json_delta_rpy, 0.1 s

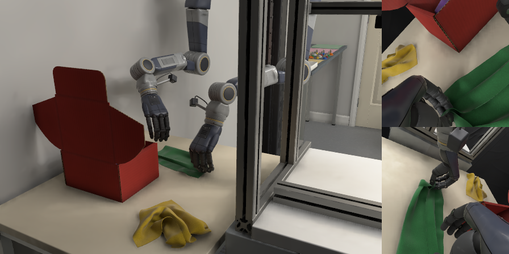R 454 -162 81, 0 0 -100, 57 82 0, 39, tips 15 20 124, 21 74 126, 4 74 125, -13 74 122, -27 76 110. L 495 25 21, -18 3 -98, -96 20 18, 0, tips 16 -41 123, 21 -56 125, 4 -56 125, -13 -52 122, -27 -54 110. Base. Camera 1452 559 549, -81 -49 -34, -51 86 -3

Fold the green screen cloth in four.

{"left": {"position": {"x": -0.2, "y": -0.6, "z": -0.9}, "rotation": {"roll": 0.1, "pitch": 0.3, "yaw": 0.1}}}
